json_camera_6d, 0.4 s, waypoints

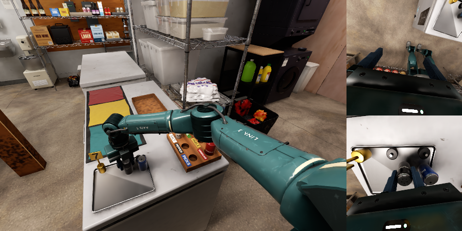R -190 200 611, 1 81 58, 83 -33 45, 35. L -408 146 183, 0 81 59, 91 -25 33, 110. Base. Head -24 36. Camera 1410, 0 -81 -58
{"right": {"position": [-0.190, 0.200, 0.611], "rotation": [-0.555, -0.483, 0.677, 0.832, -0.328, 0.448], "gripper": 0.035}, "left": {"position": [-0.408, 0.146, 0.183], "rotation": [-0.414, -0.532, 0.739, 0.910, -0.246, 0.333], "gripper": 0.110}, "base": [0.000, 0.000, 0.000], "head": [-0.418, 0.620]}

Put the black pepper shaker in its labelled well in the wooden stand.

{"right": {"position": [-0.190, 0.188, 0.602], "rotation": [-0.555, -0.483, 0.677, 0.832, -0.328, 0.448], "gripper": 0.028}, "left": {"position": [-0.408, 0.146, 0.183], "rotation": [-0.414, -0.532, 0.739, 0.910, -0.246, 0.333], "gripper": 0.110}, "base": [0.000, 0.000, 0.000], "head": [-0.418, 0.620]}
